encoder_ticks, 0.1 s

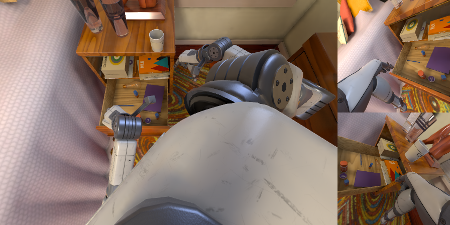R joints -49 41 36 114 60 -47 -11, 280 -408 328, 0 0 -100, 100 0 0, 72, tips 15 -12 123, 15 106 124, 6 44 75, -10 40 66, -22 39 60. L joints 5 -1 -59 112 -27 -94 53, 318 -64 336, 0 0 -100, -100 0 0, 96, tips 15 12 123, 21 -106 124, 4 -106 125, -13 -107 122, -28 -104 102. Torso joints 374. Head -50 69. Camera 76 -43 872, 23 -28 -93, -77 -64 0
1495,2514,2460,3347,2726,1515,1923,72,15,-12,123,15,106,124,6,44,75,-10,40,66,-22,39,60,2106,2039,1374,3319,1735,977,2648,96,15,12,123,21,-106,124,4,-106,125,-13,-107,122,-28,-104,102,374,1475,2830

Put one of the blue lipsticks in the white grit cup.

1490,2516,2470,3355,2729,1507,1927,72,15,-12,123,16,106,124,6,44,75,-10,41,67,-21,40,61,2109,2036,1374,3327,1736,966,2642,96,15,12,123,21,-106,124,4,-106,125,-13,-107,122,-28,-104,102,349,1475,2830
